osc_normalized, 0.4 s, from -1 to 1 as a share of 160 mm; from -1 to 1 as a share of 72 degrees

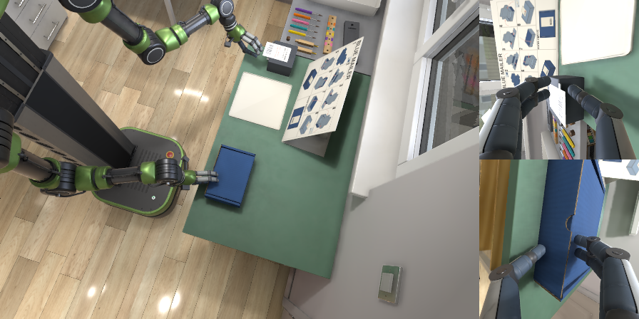R 497 -48 808, 73 31 -61, 56 23 80, 44, tips 0 -30 145, 12 30 147, -12 31 147. L 515 542 859, 88 -29 -37, -35 12 -93, 26, tips 0 22 145, 12 -21 147, -12 -21 146. Base. Camera 646 -285 1995, -5 28 -96, 96 29 3

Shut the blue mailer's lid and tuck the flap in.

[0.001, 0.002, 0.000, 0.000, 0.000, 0.000, 0.54, 0.000, 0.000, 0.000, 0.000, -0.011, -0.004, 0.000, 0.000, 0.000, -0.026, 0.182, -0.018, 0.000, 0.000, 0.000, 0.59, 0.000, 0.000, 0.000, 0.000, 0.000, 0.000, 0.000, 0.000, 0.000, 0.000, 0.000, 0.000]
